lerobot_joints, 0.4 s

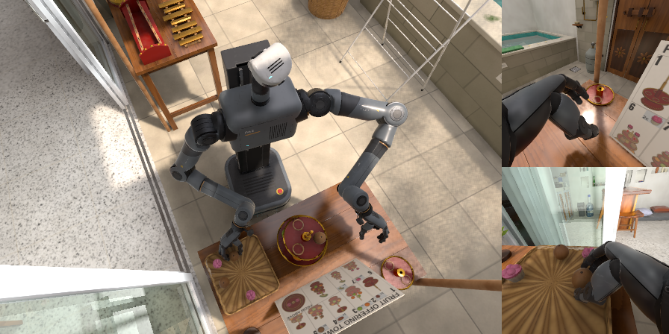R joints 0 37 -44 111 -27 -90 153, 503 -266 37, 66 1 -75, 2 -100 1, 41, tips 17 17 124, 26 75 125, 6 74 124, -13 40 67. L joints 48 79 -73 119 21 -72 154, 612 309 163, 53 -21 -82, -36 -93 0, 57, tips 17 -10 124, 27 -83 125, 6 -83 125, -13 -40 66. Torso joints 626. Base. Camera 616 -182 1335, -36 8 -93, 29 96 -3
{"right_j1.pos": 0.0, "right_j2.pos": 36.9, "right_j3.pos": -43.6, "right_j4.pos": 110.7, "right_j5.pos": -26.9, "right_j6.pos": -90.2, "right_j7.pos": 152.7, "right_grip.pos": 42, "right_thumb_x.pos": 16.6, "right_thumb_y.pos": 17.2, "right_thumb_z.pos": 123.5, "right_index_x.pos": 26.1, "right_index_y.pos": 74.9, "right_index_z.pos": 124.7, "right_middle_x.pos": 5.6, "right_middle_y.pos": 73.9, "right_middle_z.pos": 124.1, "right_ring_x.pos": -13.1, "right_ring_y.pos": 40.3, "right_ring_z.pos": 66.5, "left_j1.pos": 47.8, "left_j2.pos": 79.2, "left_j3.pos": -73.3, "left_j4.pos": 119.3, "left_j5.pos": 20.6, "left_j6.pos": -71.6, "left_j7.pos": 154.1, "left_grip.pos": 59, "left_thumb_x.pos": 16.6, "left_thumb_y.pos": -9.9, "left_thumb_z.pos": 123.7, "left_index_x.pos": 26.9, "left_index_y.pos": -83.3, "left_index_z.pos": 124.7, "left_middle_x.pos": 5.6, "left_middle_y.pos": -83.1, "left_middle_z.pos": 124.9, "left_ring_x.pos": -13.1, "left_ring_y.pos": -40.2, "left_ring_z.pos": 66.4, "t1.pos": 625.5, "forward.pos": 0.0, "left.pos": 0.0, "turn_left.pos": 0.0}

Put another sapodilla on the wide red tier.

{"right_j1.pos": 0.0, "right_j2.pos": 37.0, "right_j3.pos": -43.3, "right_j4.pos": 111.9, "right_j5.pos": -26.7, "right_j6.pos": -90.9, "right_j7.pos": 151.8, "right_grip.pos": 23, "right_thumb_x.pos": 17.0, "right_thumb_y.pos": 29.6, "right_thumb_z.pos": 121.4, "right_index_x.pos": 25.0, "right_index_y.pos": 66.8, "right_index_z.pos": 123.4, "right_middle_x.pos": 5.6, "right_middle_y.pos": 67.2, "right_middle_z.pos": 122.9, "right_ring_x.pos": -13.2, "right_ring_y.pos": 40.4, "right_ring_z.pos": 61.5, "left_j1.pos": 47.8, "left_j2.pos": 79.2, "left_j3.pos": -73.3, "left_j4.pos": 119.3, "left_j5.pos": 20.6, "left_j6.pos": -71.6, "left_j7.pos": 154.1, "left_grip.pos": 59, "left_thumb_x.pos": 16.7, "left_thumb_y.pos": -10.6, "left_thumb_z.pos": 123.7, "left_index_x.pos": 27.2, "left_index_y.pos": -82.6, "left_index_z.pos": 124.7, "left_middle_x.pos": 5.6, "left_middle_y.pos": -82.4, "left_middle_z.pos": 124.8, "left_ring_x.pos": -13.2, "left_ring_y.pos": -40.2, "left_ring_z.pos": 66.5, "t1.pos": 625.5, "forward.pos": 0.0, "left.pos": 0.0, "turn_left.pos": 0.0}
